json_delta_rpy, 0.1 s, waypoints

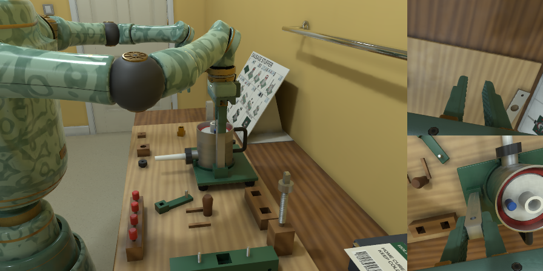R 568 -85 187, 0 0 -100, -1 100 0, 20. L 524 399 159, 1 0 -100, 100 -3 1, 22. Base. Camera 412 -822 485, 14 91 -39, 99 -15 -1

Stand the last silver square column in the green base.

{"right": {"position": {"x": 0.5, "y": -0.2, "z": 0.0}, "rotation": {"roll": -0.4, "pitch": 0.1, "yaw": -0.8}, "grip": 0.29}, "left": {"position": {"x": 0.0, "y": 0.1, "z": -0.1}, "rotation": {"roll": -0.2, "pitch": 0.4, "yaw": 0.6}}, "base": {"forward": 0.2, "left": 0.0, "turn_left": 0.0}}
